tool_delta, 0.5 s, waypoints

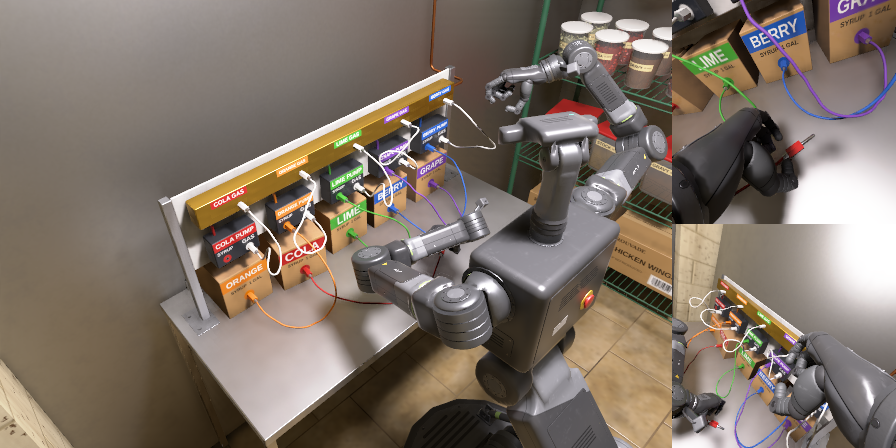R 387 648 1212, -46 88 -12, -86 -41 30, 18, tips 17 24 106, 17 70 107, 7 43 74, -10 40 66, -21 39 59. L 264 1067 1132, 16 96 23, 82 0 -57, 18, tips 17 -24 106, 17 -70 108, 6 -44 74, -10 -40 66, -21 -39 60. Base. Camera 1103, -4 64 77, 100 6 0

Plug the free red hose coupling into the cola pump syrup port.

R500500500500500500501t500500500i500500500m500500500r500500500l500500499 L493493541502496491501t500500500i500500500m500500500r500500500l500500500
